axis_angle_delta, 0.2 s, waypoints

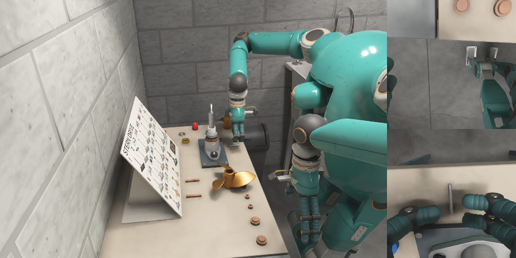R 341 -194 836, 2 1 -100, -2 100 1, 22, tips 0 -20 129, 12 19 131, -12 19 131. L 276 307 907, 0 0 -100, 0 -100 0, 126, tips 0 75 145, 12 -74 147, -12 -74 147. Base. Camera 535 842 1453, -2 -88 -47, -100 5 -5

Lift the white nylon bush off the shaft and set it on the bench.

right position: 0.0 -0.1 2.5; rotation: -0.54 0.82 -0.19 0.1; gripper: 2.2; thumb: 0.0 0.0 0.0; index: 0.0 0.0 0.0; middle: 0.0 0.0 0.0
left position: 0.0 0.0 0.0
base: 0.0 0.0 0.0
